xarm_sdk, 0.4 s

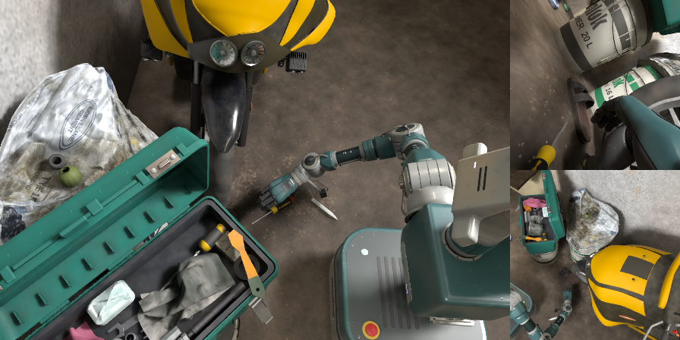R 426 -329 92, 56 3 -83, 53 76 38, 50, tips 15 15 124, 21 79 125, 4 79 125, -12 80 122, -28 82 110. Camera 434 270 1361, 3 -50 -86, -100 -7 0
arm.set_servo_cartesian([426.4, -329.3, 92.4, 155.2, 24.4, 134.5])
arm.set_gripper_position(441)
arm.move_thumb(14.7, 14.6, 124.2)
arm.move_index(21.3, 79.5, 125.2)
arm.move_middle(3.7, 79.3, 125.0)
arm.move_ring(-12.2, 79.5, 121.7)
arm.move_little(-28.0, 81.5, 109.6)

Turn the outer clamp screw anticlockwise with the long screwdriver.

arm.set_servo_cartesian([404.0, -338.5, 89.1, 159.2, 38.2, 162.4])
arm.move_thumb(14.7, 14.2, 124.0)
arm.move_ring(-12.2, 78.9, 121.7)
arm.move_little(-27.6, 80.8, 109.6)
